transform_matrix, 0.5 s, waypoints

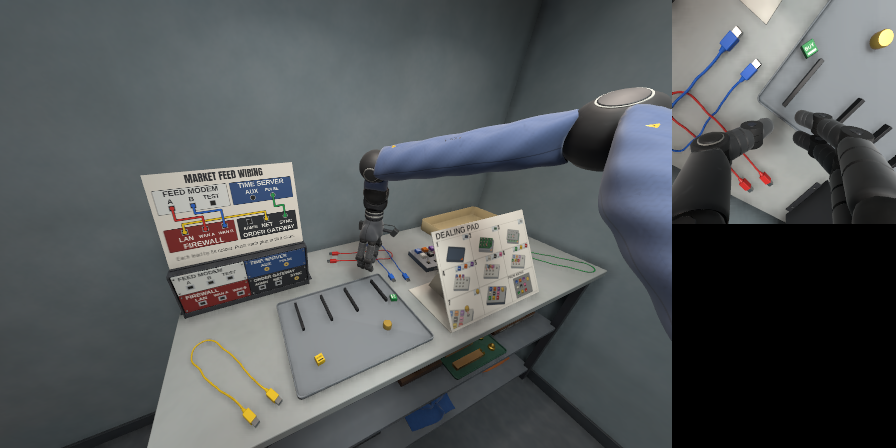R 814 -35 95, -2 1 -100, -91 42 2, 26, tips 0 -25 177, 15 23 178, -15 23 178. Base. Camera 148 8 594, 88 11 -46, 12 -99 0
matrix: -0.421 -0.907 -0.016 0.814 -0.907 0.421 0.007 -0.035 0.000 0.017 -1.000 0.095; gripper: 0.026; thumb: 0.000 -0.025 0.177; index: 0.015 0.023 0.178; middle: -0.015 0.023 0.178
base: 0.000 0.000 0.000

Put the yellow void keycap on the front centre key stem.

matrix: -0.244 -0.970 -0.015 0.631 -0.970 0.244 0.005 0.041 -0.001 0.016 -1.000 0.093; thumb: 0.000 -0.026 0.177; index: 0.015 0.023 0.179
